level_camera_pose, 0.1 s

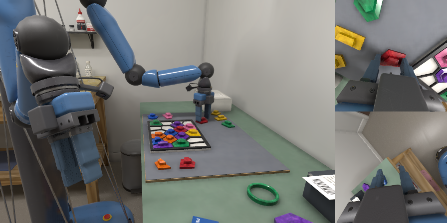R -134 200 288, 29 90 -32, -83 41 38, 39. L 174 344 971, 0 100 0, -78 0 -63, 50. Base. Camera 377, 0 31 95, 100 -1 0
R467550322529590468417541538039 L543586493500600500422500437050 B500500500

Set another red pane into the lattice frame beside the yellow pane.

L543586493500600500422501437010
